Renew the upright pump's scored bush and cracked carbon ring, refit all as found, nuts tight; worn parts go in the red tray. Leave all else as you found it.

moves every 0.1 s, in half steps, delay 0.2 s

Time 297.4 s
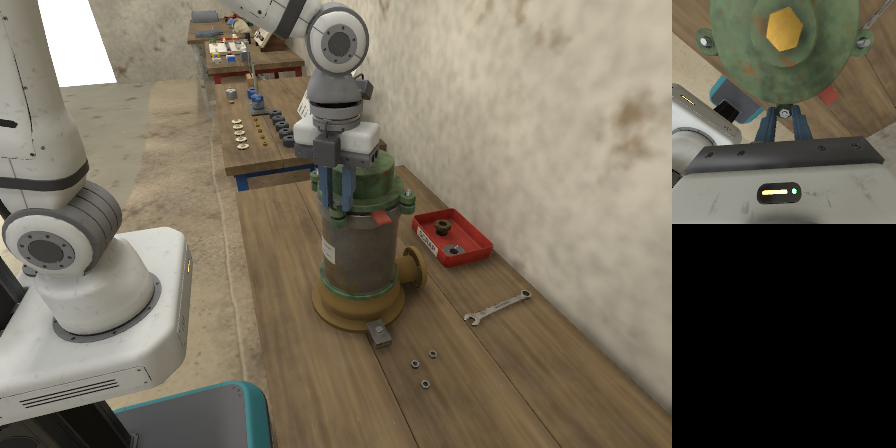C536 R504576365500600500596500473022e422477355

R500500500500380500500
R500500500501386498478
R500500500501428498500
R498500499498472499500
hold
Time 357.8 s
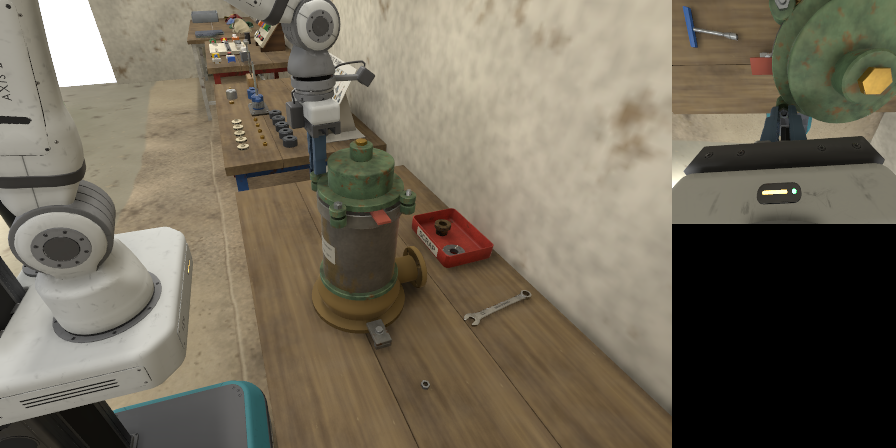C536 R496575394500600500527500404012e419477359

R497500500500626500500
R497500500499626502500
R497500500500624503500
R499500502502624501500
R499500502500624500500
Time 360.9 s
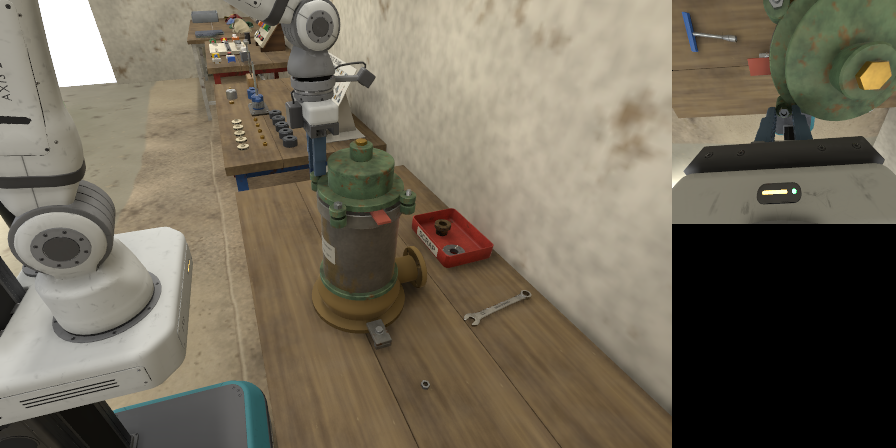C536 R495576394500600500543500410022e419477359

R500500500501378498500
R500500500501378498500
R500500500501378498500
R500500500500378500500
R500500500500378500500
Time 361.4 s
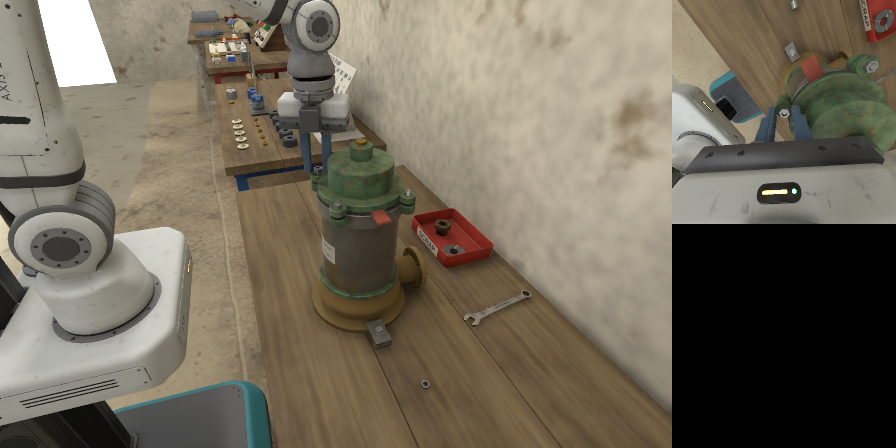C536 R495575394500600500600500498022e419477359

R500500500501378498500
R500500500501386498478
R498498499500426500500
R500498500500470500500
hold
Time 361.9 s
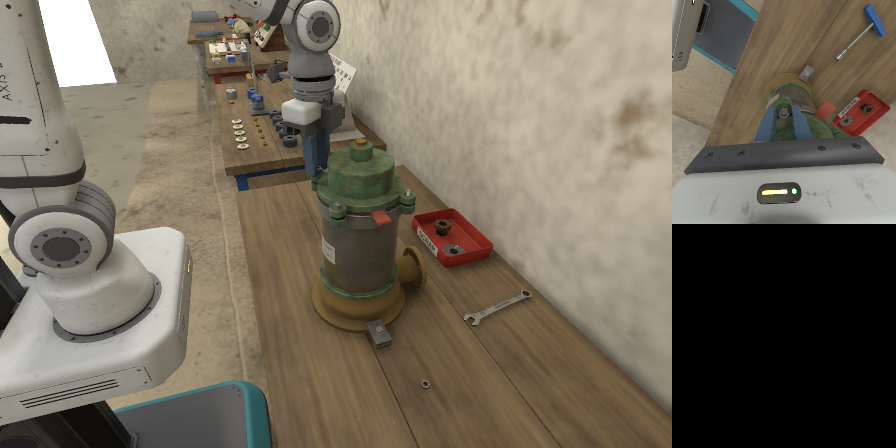C536 R495576394500600500549500587022e419477359

hold
hold
R500500500500508500500
R500500500500550500500
R500500500500594500500
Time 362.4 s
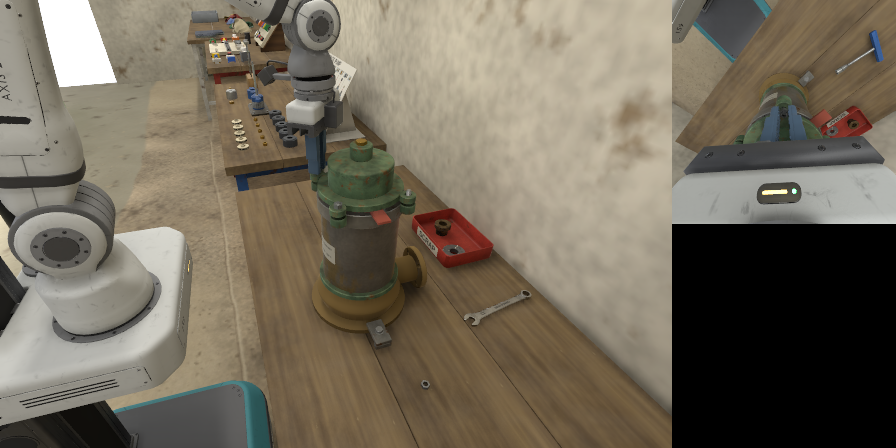C536 R495575394500600500537500593012e419477359

R500500500500618500500
R501500498499622502500
R501500498499622502500
R498500499499622502500
R498500499499622502500
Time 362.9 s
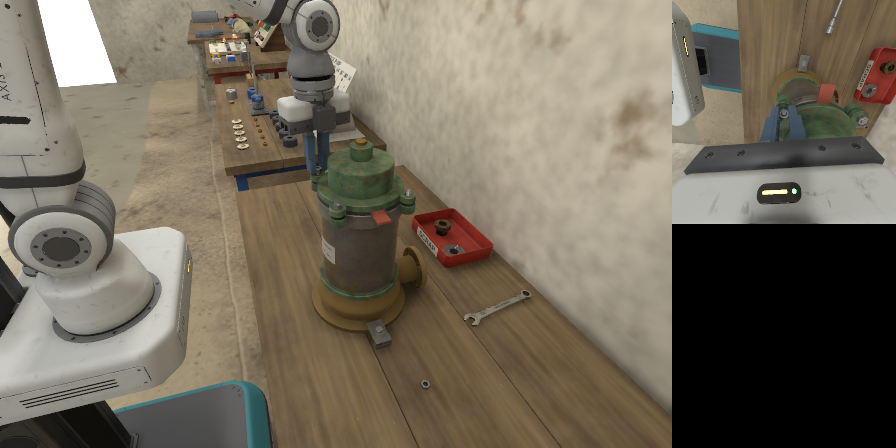C536 R495575395500600501592500540012e419477359

R498500499499622502500
R498500499499622502500
R498500499499622502500
R498500499499622502500
R498500499500622503500
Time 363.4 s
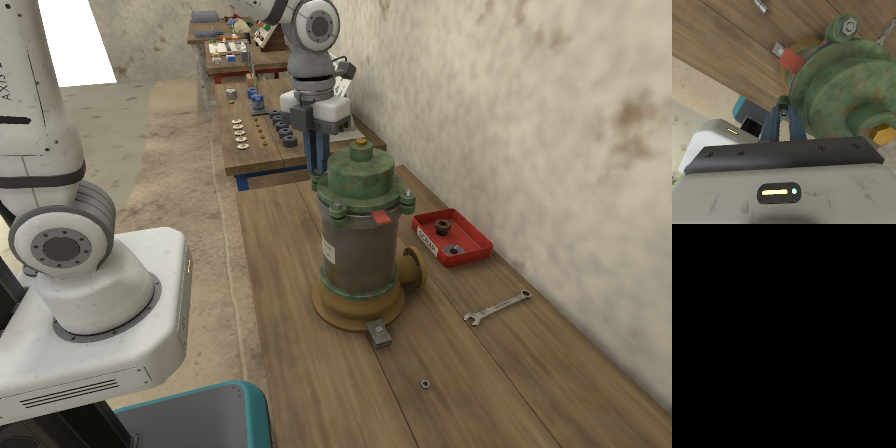C536 R496575394501600500577500436012e419477359

R497500500500622503500
R497500500499624502500
R497500500499624502500
R497500500499622502500
R497500500502622501500
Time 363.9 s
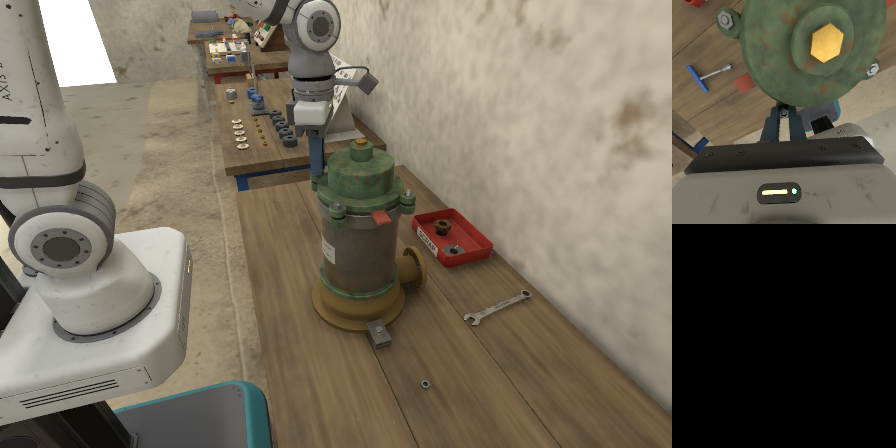C536 R496575394500600500478500402012e419477359

R497500500502622501500
R499500502500622500500
R499500502499622502500
R499500502500622503500
R499500502502622501500
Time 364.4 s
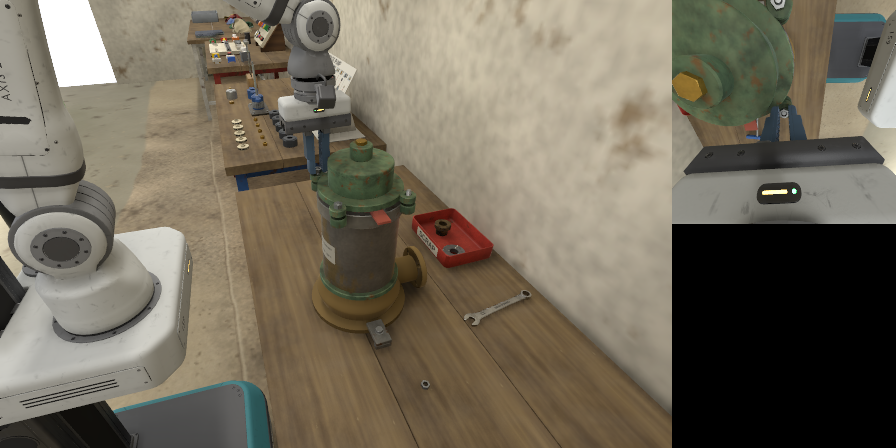C536 R495576394501600500403501476012e419477359

R499500502500622500500
R499500502500616500510
R499500502500574500500
R500500500500528500500
hold
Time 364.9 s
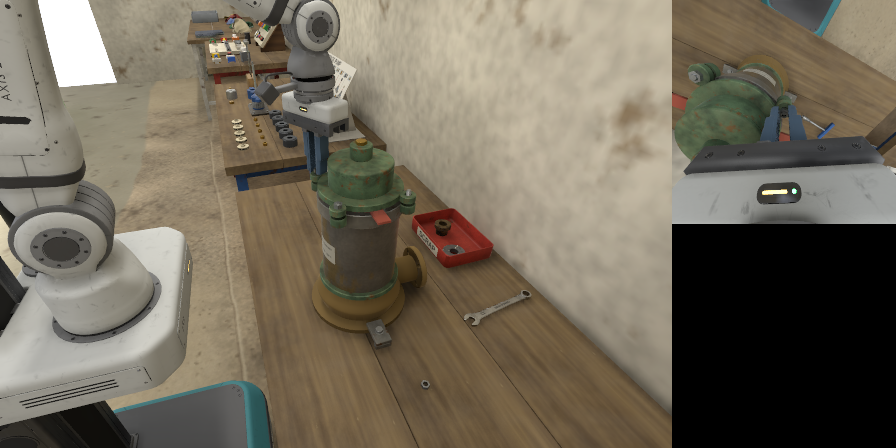C536 R495576394500600500433500574012e419477359

hold
R500500500500500500500
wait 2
R500500500500450500500
R500500500500402500500
R500500500500380500500
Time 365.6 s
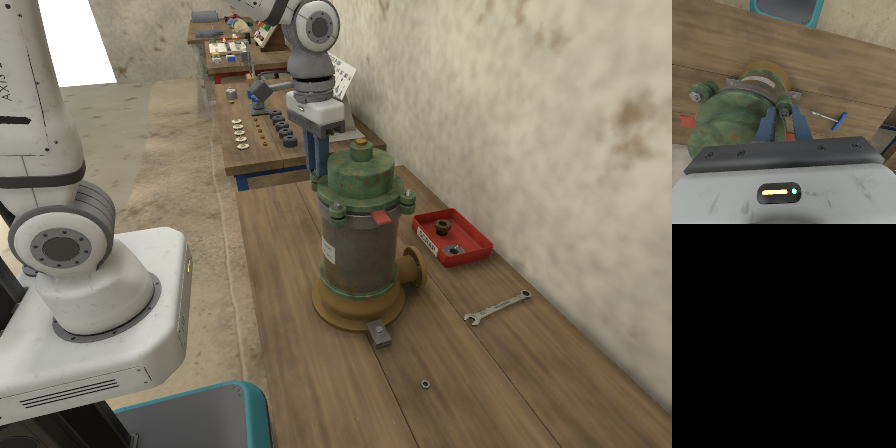C536 R495576394500600500443500582022e419477359

R500500500500378500500
R500500500500376500500
R500498500501376498500
R500498500503376500500
R500500500500378500500
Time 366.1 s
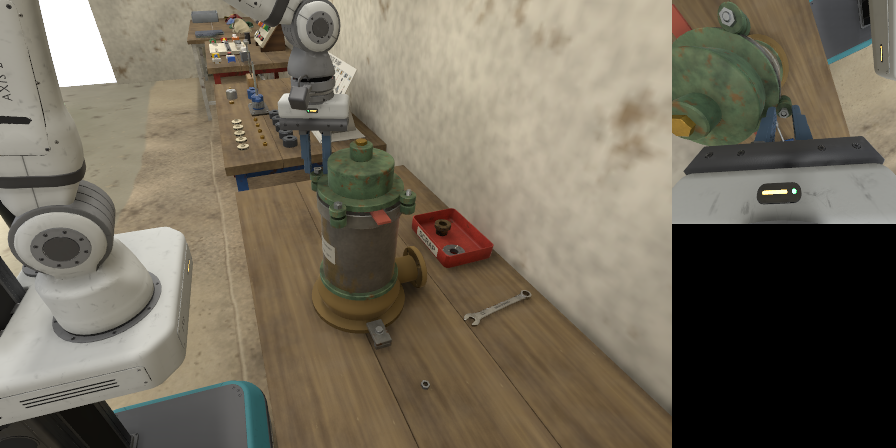C536 R495576394500600500400500497022e419477359

R500500500500378500500
R500500500500376500500
R500500500500376500500
R500500500500378500500
R500500500501378498500
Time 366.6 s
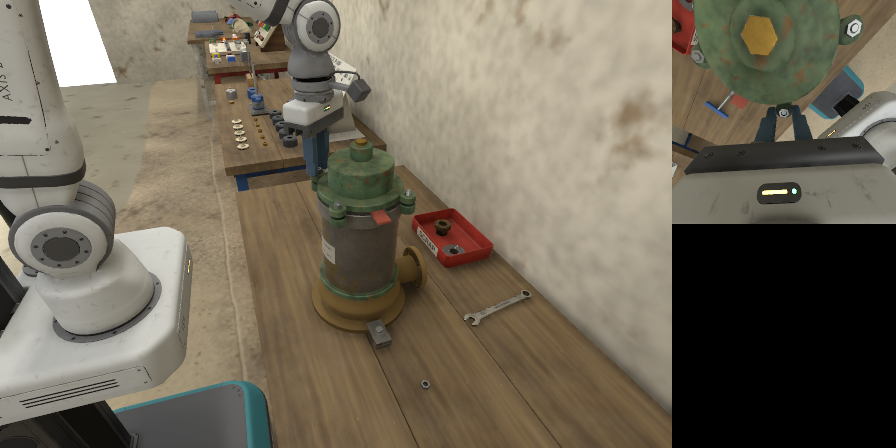C536 R495576394500600500459500409022e419477359

R500498500501376498500
R500500500500376500500
R500500500500378500500
R500500500500378500500
R500498500501376498500
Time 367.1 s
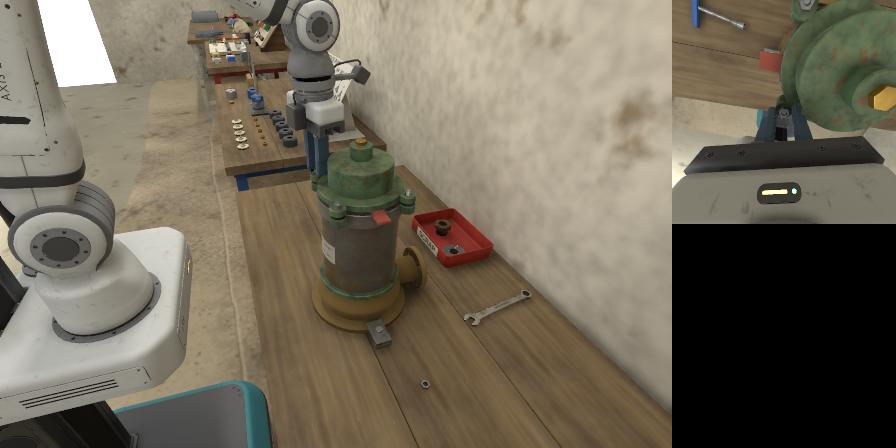C536 R495576394500600500563500423022e419477359

R500500500501376498500
R500500500500378500500
R500500500500378500500
R500500500501376498500
R500500500501376498500
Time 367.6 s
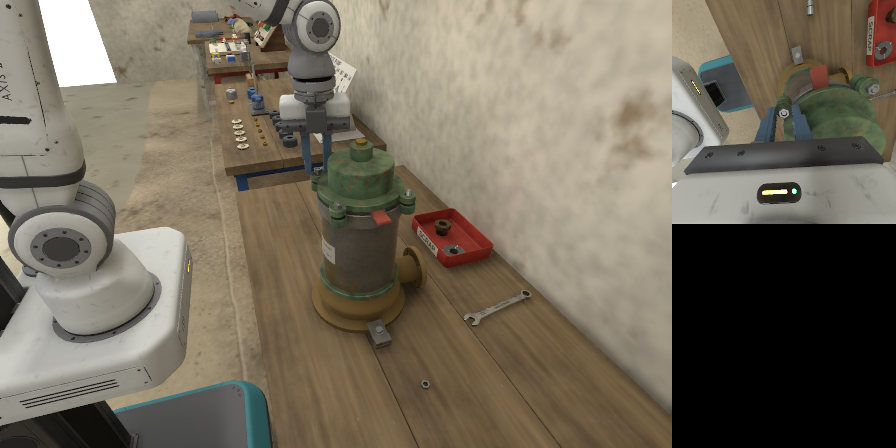C536 R495576394500600500598500522022e419477359

R498498499501386498478
R500500500500426500500
hold
hold
hold
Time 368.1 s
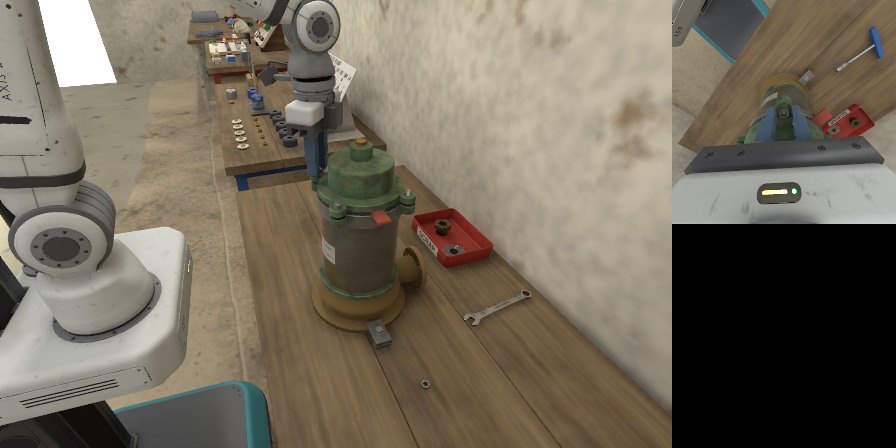C536 R495576394500600500536500593018e419477359

R500500500500500500500
R500500500500508500500
R500500500500550500500
R500500500500594500500
R500500500500618500500
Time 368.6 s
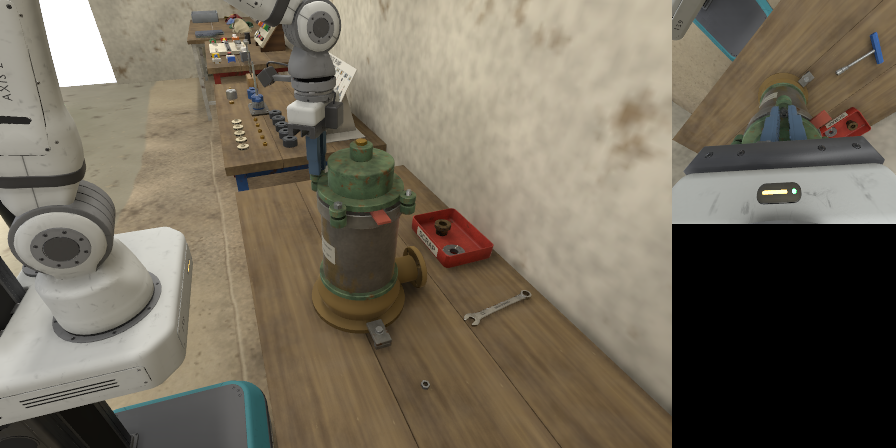C536 R495576394500600500536500593012e419477359

R500500500499622502500
R500500500499622502500
R500500500499622502500
R500500500499624502500
R500500500499624502500
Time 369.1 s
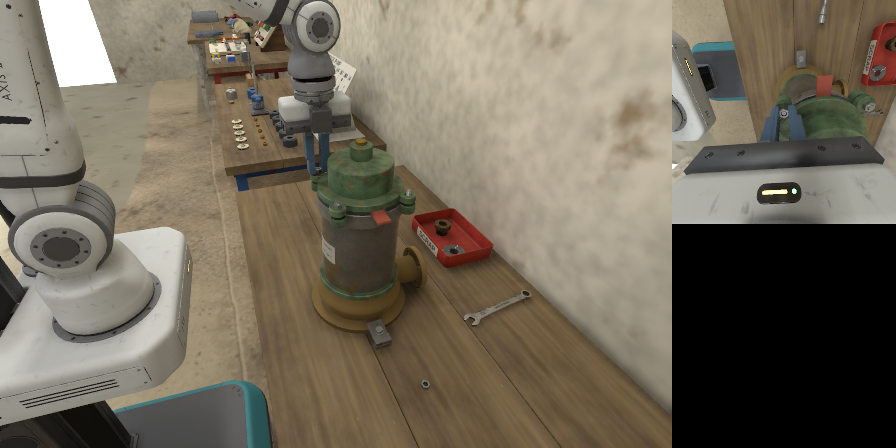C536 R495576394500600500598500522012e419477359

R500500500499622502500
R500500500499622502500
R500500500500624500500
R500500500500624500500
R500500500502622501500
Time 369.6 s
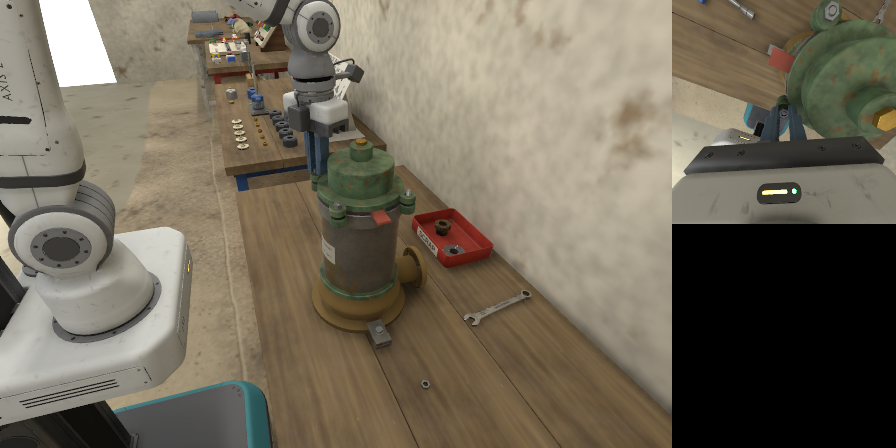C536 R495576394500600500563500422012e420477359

R500500500502622501500
R500500500500624500500
R500500500500624500500
R500500500500624500500
R500500500499622502500
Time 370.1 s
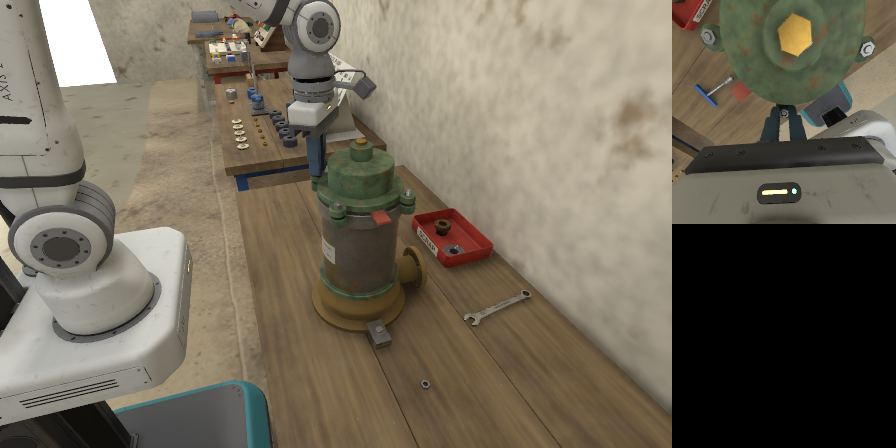C536 R495576394500600500458500409012e419477359

R499500502500622503500
R499500502500624500500
R500500500500624500500
R500500500500622500500
R500500500500622500500
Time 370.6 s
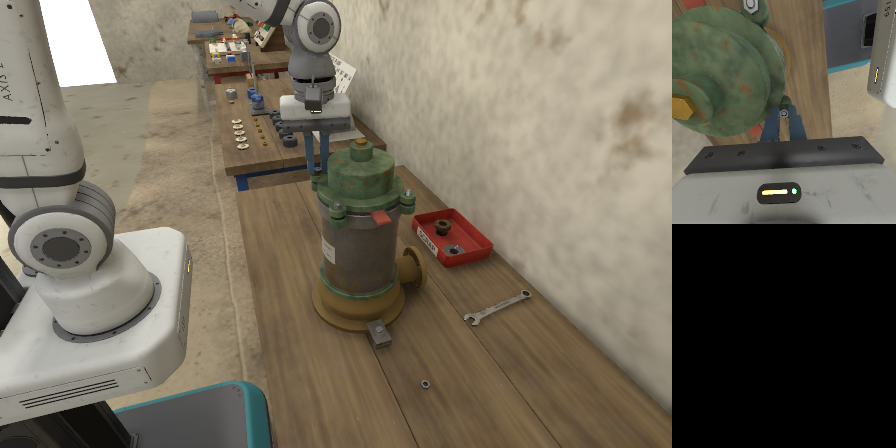C536 R495576394500600500400500497012e419477359

R500500500500616500510
R500500500500574500500
R500500500500528500500
hold
hold
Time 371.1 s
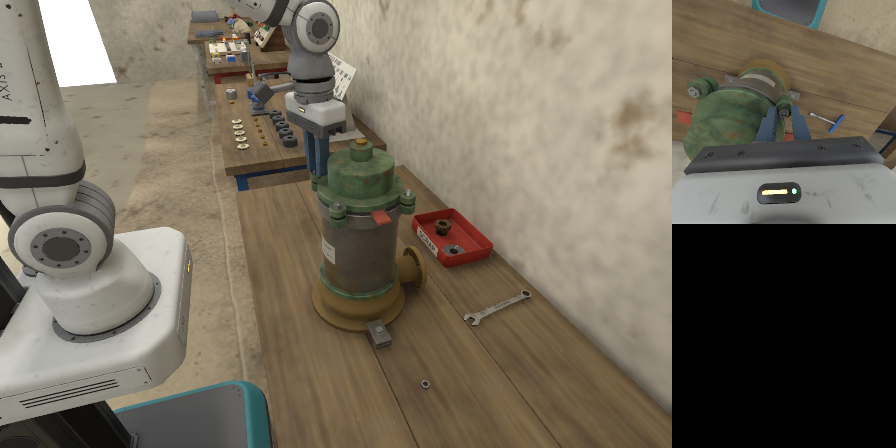C536 R495576394500600500442500581022e419477359

hold
R500500500500454500500
R500500500500408500500
R500500500500386500500
R500498500500386500500
R500498500500386500500
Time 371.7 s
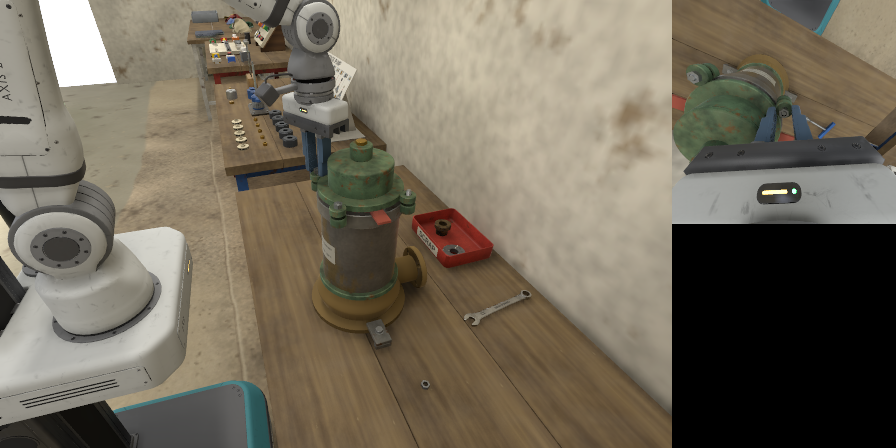C536 R495576394500600500420500560022e419477359

R500500500500384500500
R500500500500384500500
R500500500501384498500
R500498500501384498500
R498500499500386500500
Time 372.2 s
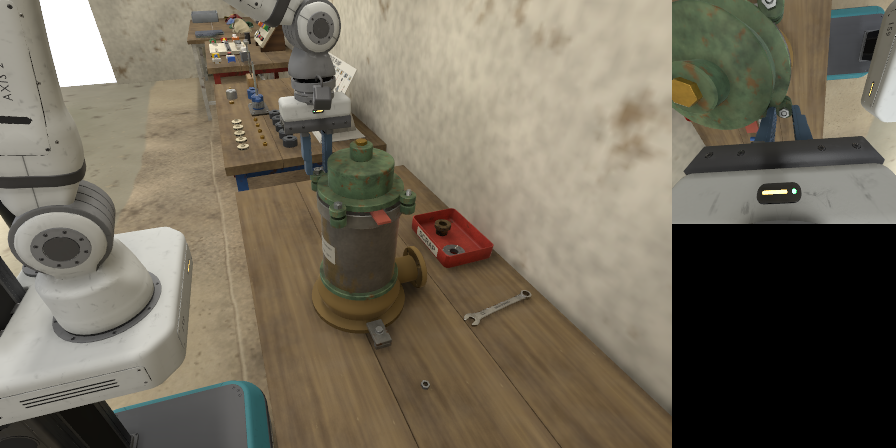C536 R495576394500600500408500462022e420477359

R500500500500386500500
R500500500500384500500
R500498500500384500500
R500500500500384500500
R500500500500386500500
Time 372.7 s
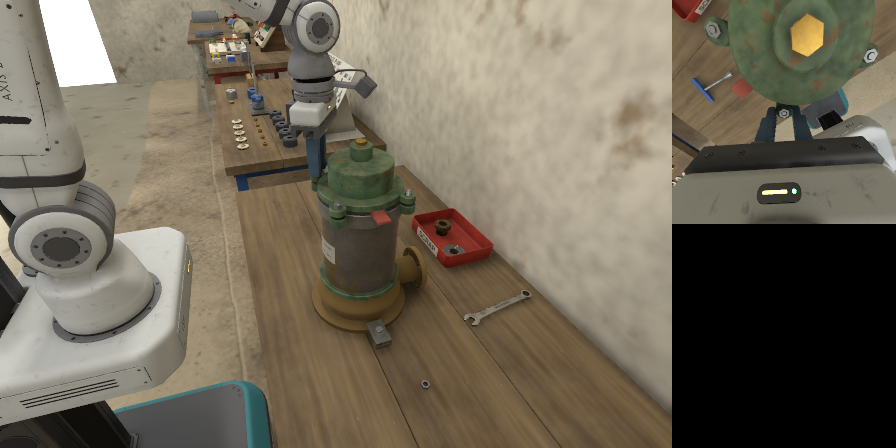C536 R495576394500600500486500401022e419477359

R500500500500386500500
R500500500501384498500
R500500500501384498500
R500500500500386500500
R500500500500386500500
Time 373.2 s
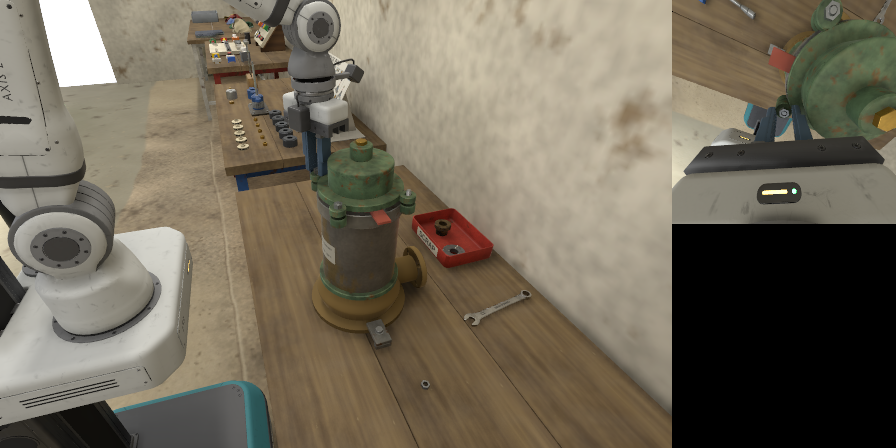C536 R495576394500600500578500438022e419477359

R500500500500384500500
R498498499501384498500
R500498500501384498500
R500500500500384500500
R500500500500384500500
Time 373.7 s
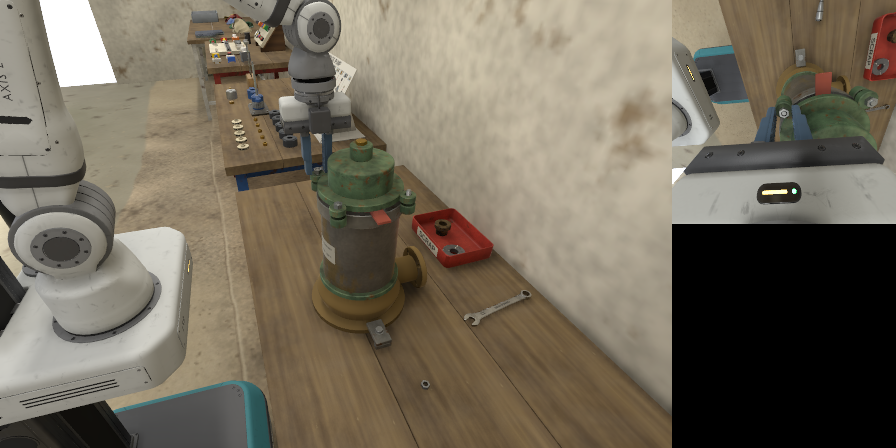C536 R495576394500600500593500536022e419477359

R500500500501392498478
R500500500501432498500
R500500500500474500500
hold
R500500500500508500500
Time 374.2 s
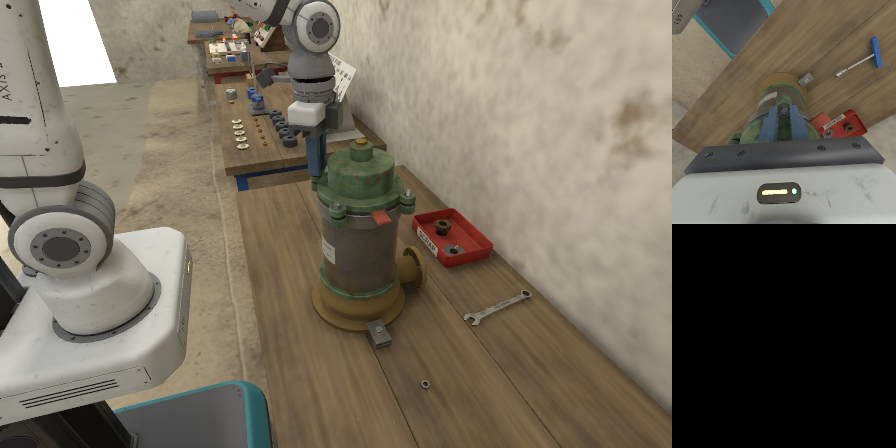C536 R495576394500600500528500596013e419477359

R500500500500550500500
R500500500500596500500
R500500500500620500500
R500500500499624502500
R500500500499624502500
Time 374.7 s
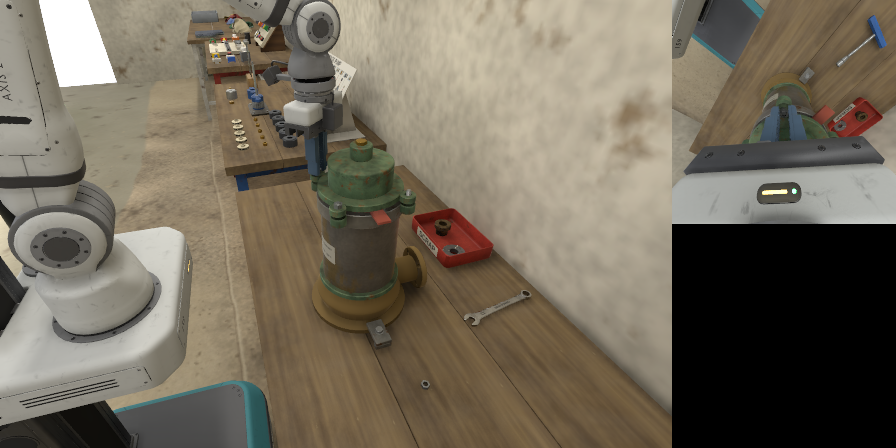C536 R495576394500600500557500582012e419477359

R500500500499624502500
R500500500499624502500
R500500500499624502500
R500500500499624502500
R498500499500624500500
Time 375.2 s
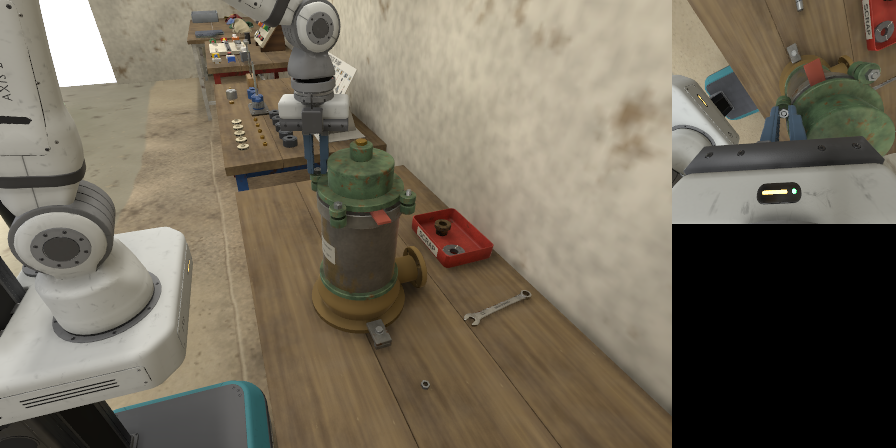C536 R495576394500600500599500484012e419477359

R498500499500624500500
R498500499499624502500
R498500499500624503500
R498500499500626503500
R498500499500626500500
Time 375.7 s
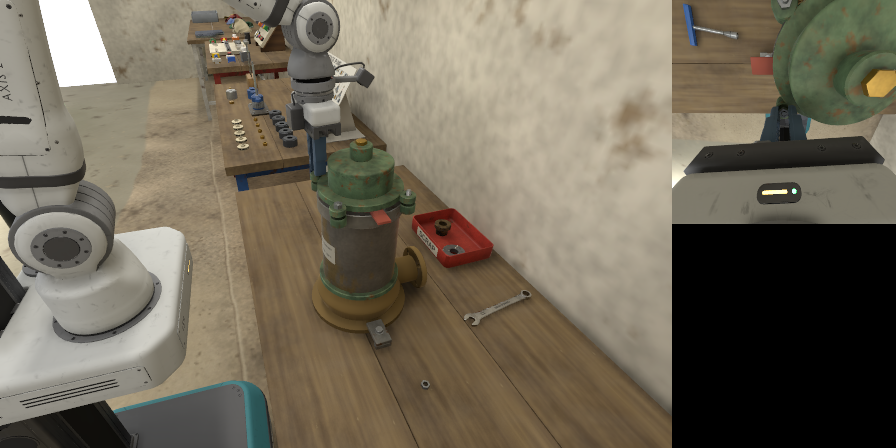C536 R496576394501600500529500404012e419477359

R500500500500624500500
R499500502499624502500
R499500502499624502500
R499500502500624500500
R499500502500624500500
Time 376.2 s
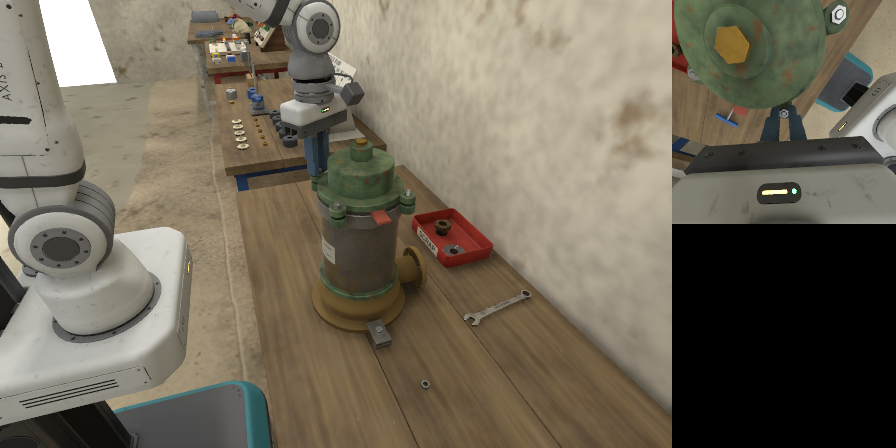C536 R495576394500600500426500433012e420477359

R499500502500624500500
R499500502500624500500
R500500500500624500500
R500500500500616500510
R500500500500576500500
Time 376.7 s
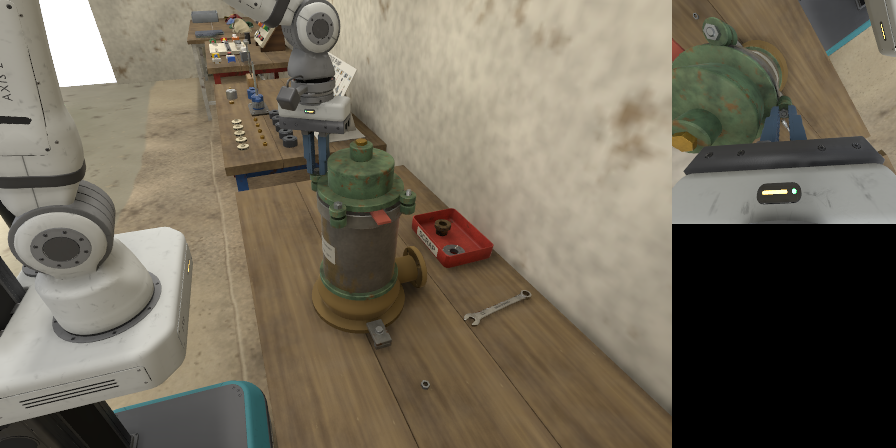C536 R495576394500600500407500537012e419477359

hold
hold
R500500500502500501500
hold
R500500500500500500500
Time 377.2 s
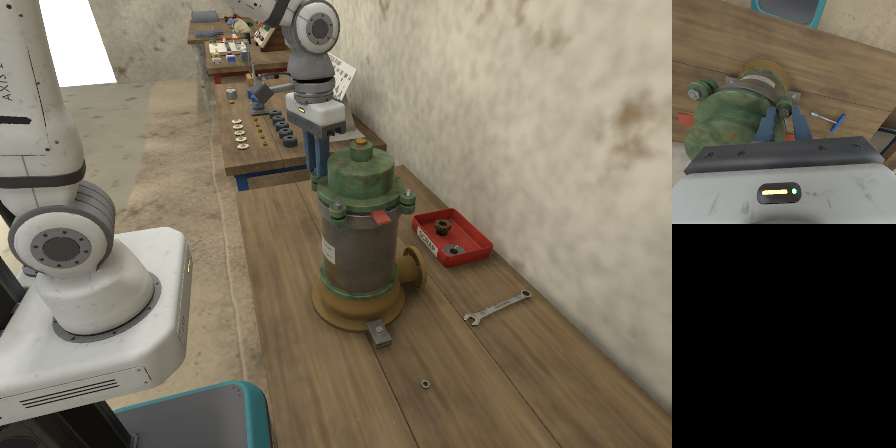C536 R495576394501600500441500581022e419477359

hold
hold
R500500500500452500500
R500500500500402500500
R500498500500380500500
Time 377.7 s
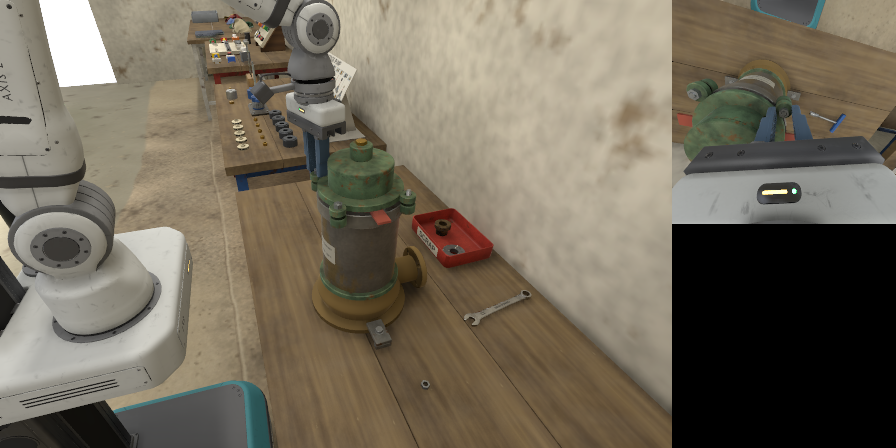C536 R495576394500600500441500581022e420477359

R500498500501378498500
R500500500501378498500
R500500500500378500500
R500500500500380500500
R500500500500380500500
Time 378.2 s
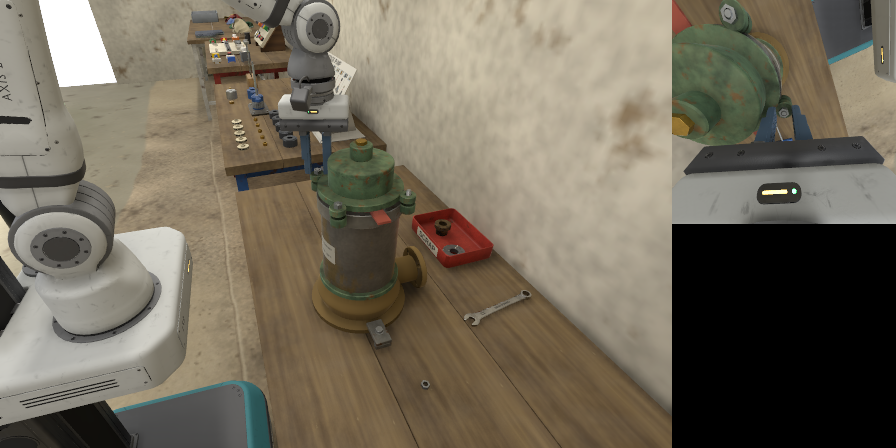C536 R495576394500600500400500495022e419477359

R498500499501378498500
R500500500500378500500
R500500500500378500500
R500500500500378500500
R500500500501378498500
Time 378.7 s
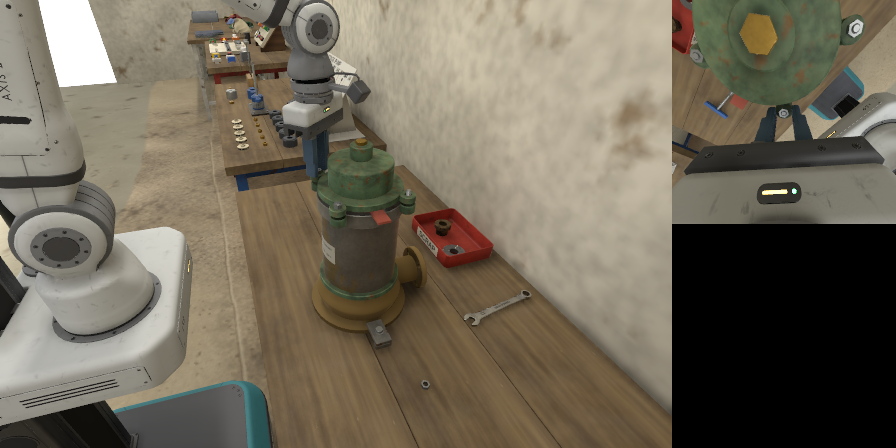C536 R495576394500600500459500409022e419477359

R500498500500380500500
R500498500500380500500
R500500500500378500500
R500500500501378498500
R500500500501378498500
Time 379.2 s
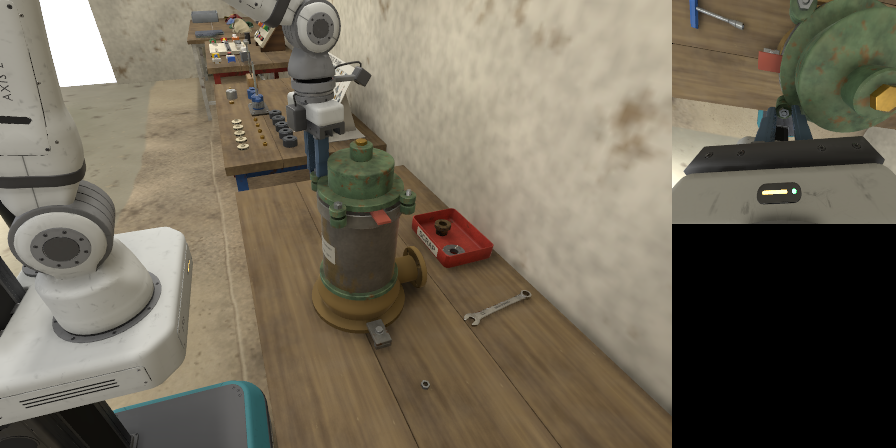C536 R495576394500600500562500422022e420477359

R500500500500378500500
R500500500500378500500
R500500500500380500500
R500500500501380498500
R500500500501378498500
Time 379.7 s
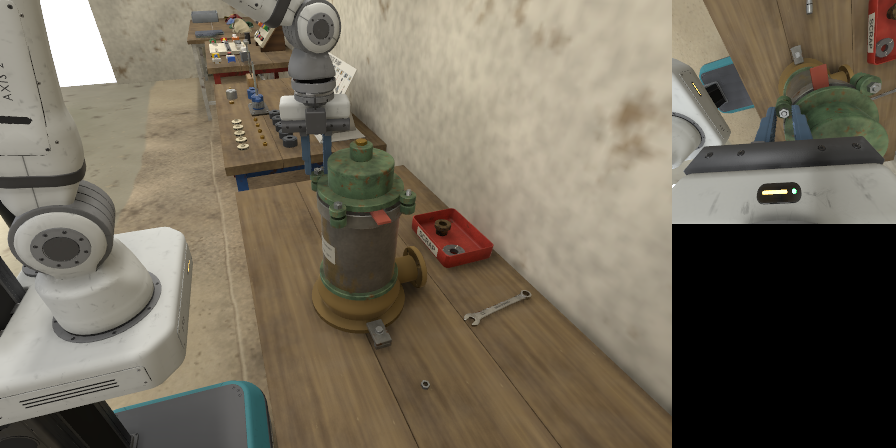C536 R495576394500600500598500520022e420477359

R500498500501386498478
R500498500500428500500
R500500500500472500500
hold
R500500500
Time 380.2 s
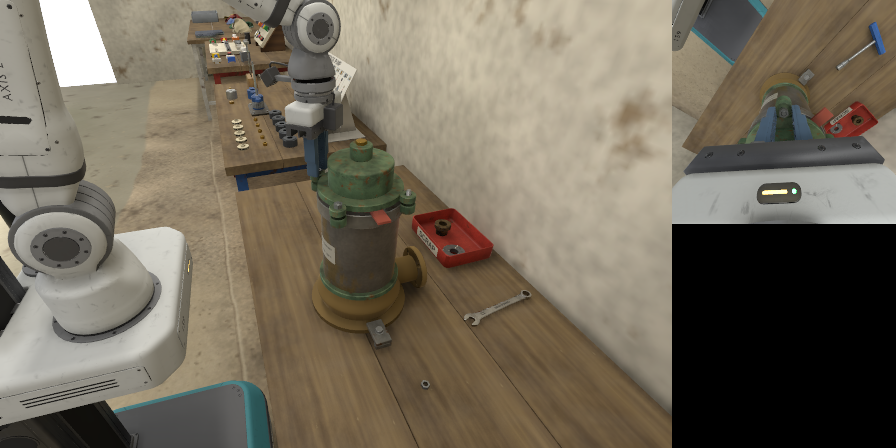C536 R495576394500600500540500592021e420477359

hold
R500500500500508500500
R500500500500548500500
R500500500500590500500
R500500500500612500500
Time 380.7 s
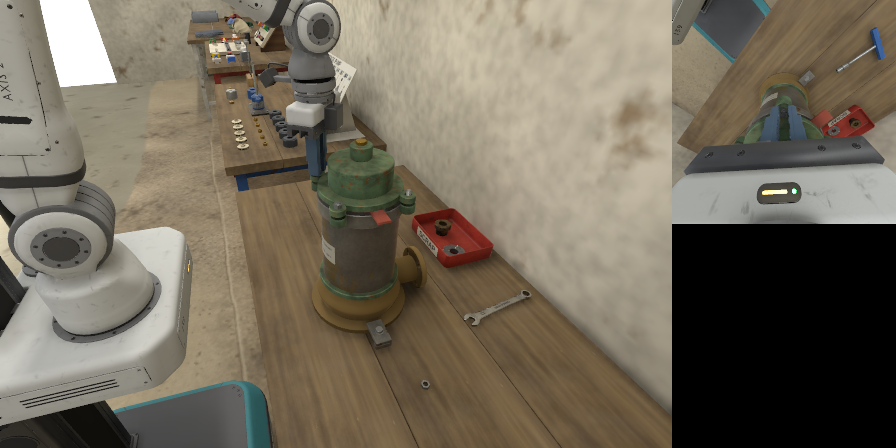C536 R495576394500600500540500592012e420477359

R500500500500618500500
R500500500499618502500
R500500500499618502500
R500500500499618502500
R500500500499618502500
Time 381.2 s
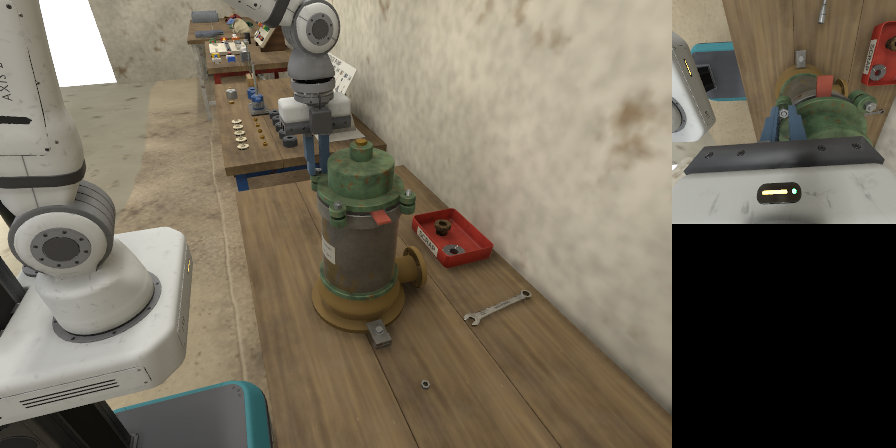C536 R495576394500600500598500522012e419477359

R500500500499618502500
R500500500500618500500
R500500500500618500500
R500500500500620500500
R500500500500620500500
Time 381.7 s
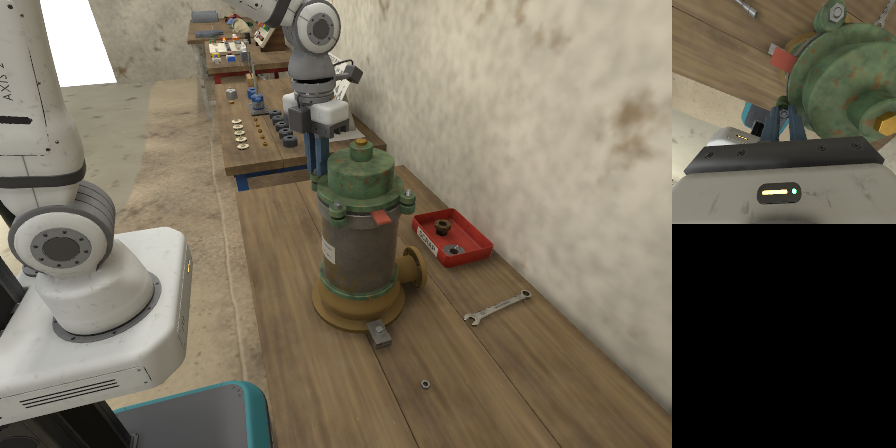C536 R495576394500600500566500425012e420477359

R500500500500618500500
R500500500500618503500
R500500500500618503500
R500500500500618500500
R500500500500618500500
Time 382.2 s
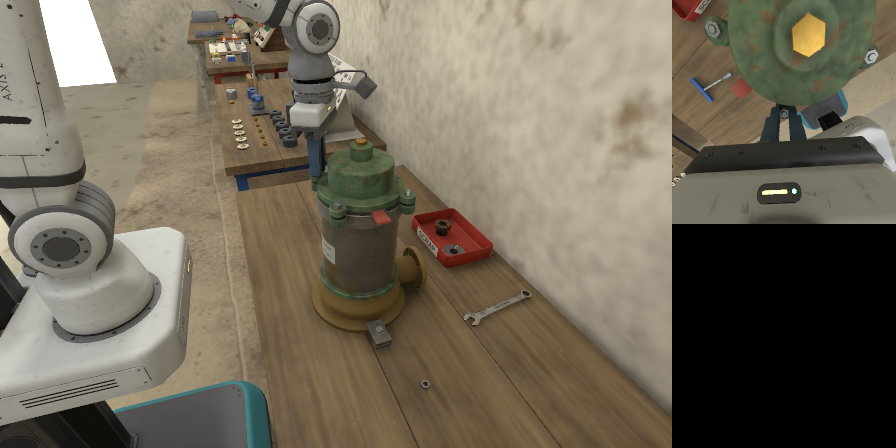C536 R495576394500600500466500406012e420477359

R500500500500618500500
R500500500499618502500
R500500500499618502500
R500500500499618502500
R500500500500618500500
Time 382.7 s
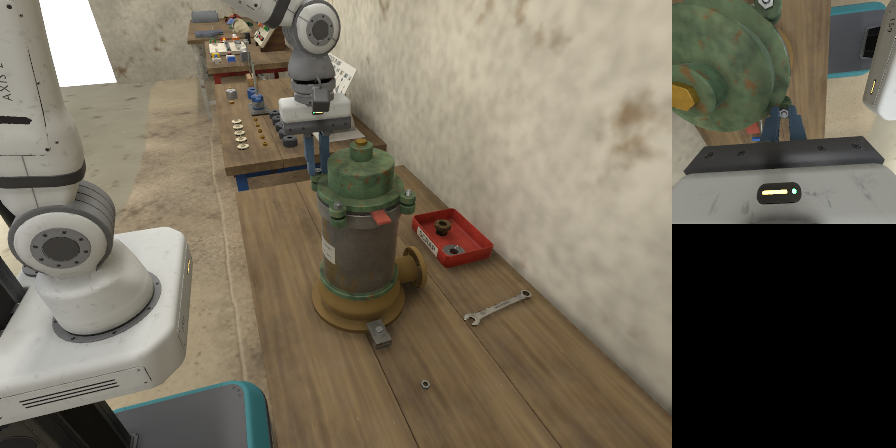C536 R495576394500600500401500484012e420477359

R500500500500610500500
R500500500500572500500
R500500500500530500510
hold
hold
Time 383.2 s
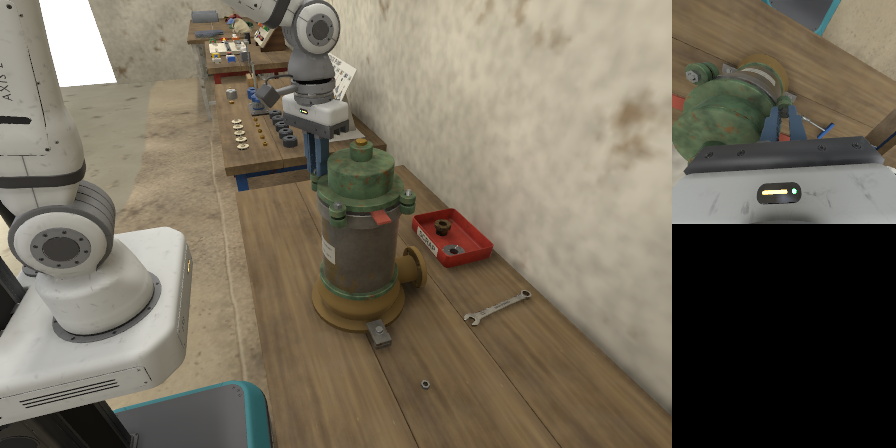C536 R495576394500600500428500569012e420477359

hold
hold
hold
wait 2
R500480500
R500458497
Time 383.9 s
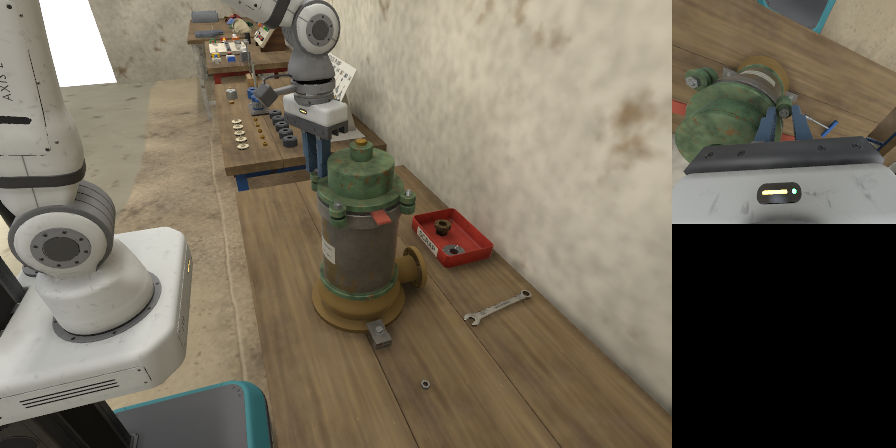C536 R495576394500600500430500572022e420477359

R500432490
R501420478500498500500
R503426457500492500500
R504446432500482500500
R511480413500460500500
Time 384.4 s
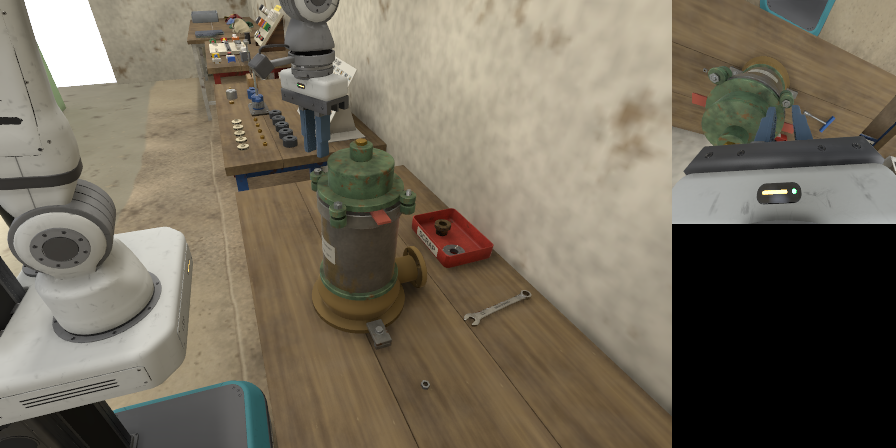C536 R495564392501600500430500571022e414476356

R519510403500440500500
R526536404498430499500
R529550409498428499503
R533562417498426499500
R537570425498426499500
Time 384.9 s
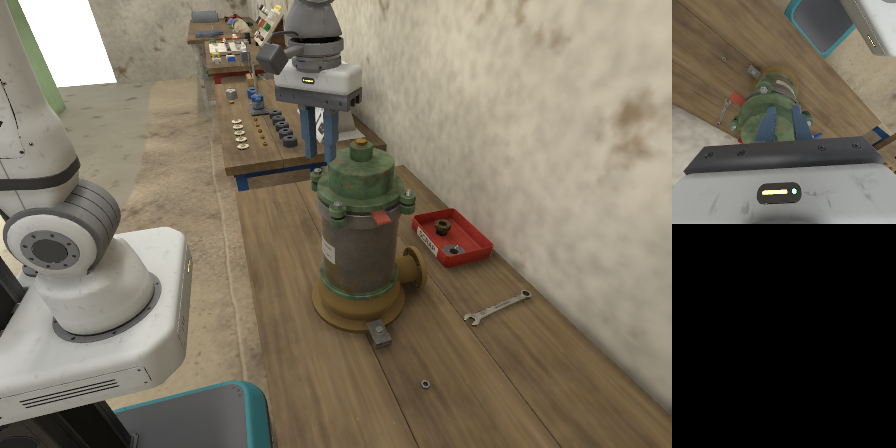C536 R499560370500600501408500539022e411476354

R540576432498426499500
R541578436498428499500
R544582443498428499500
R547584448498426499500
R548584454498426499500
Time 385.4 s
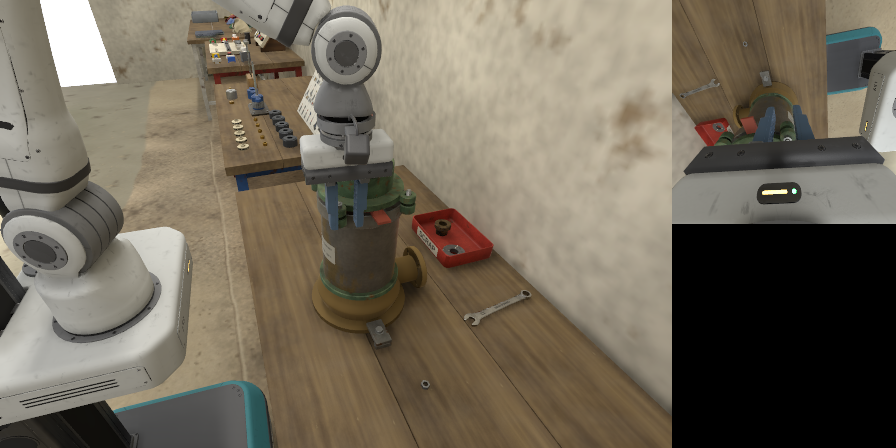C536 R509579351500600501403500474025e426478352

R550584458498428499500
R552586462500428500500
R554588466500428500500
R555588471500428497500
R555588477500434497503
